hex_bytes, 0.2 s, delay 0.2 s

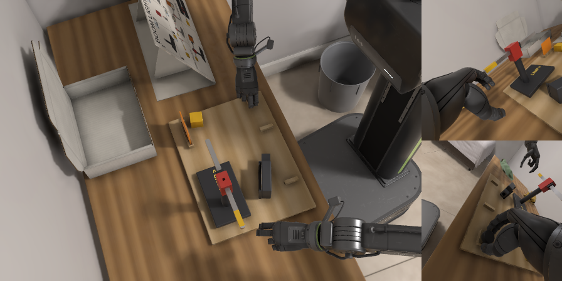R 32 1251 785, 0 100 0, 8 0 -100, 28, tips 13 19 104, 20 60 105, 5 59 105, -9 33 55, -18 33 50. L 70 1140 341, -30 92 24, 95 31 1, 52, tips 13 -7 104, 20 -71 105, 5 -72 105, -9 -34 55, -18 -33 50. Base. Camera 1289, -6 89 46, 100 7 0

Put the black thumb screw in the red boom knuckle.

800800800800800800E5E8007DC8028018108028007DA8018008008008008008008008008008008008005C4800800800800800800800800800800800800800800800800800800
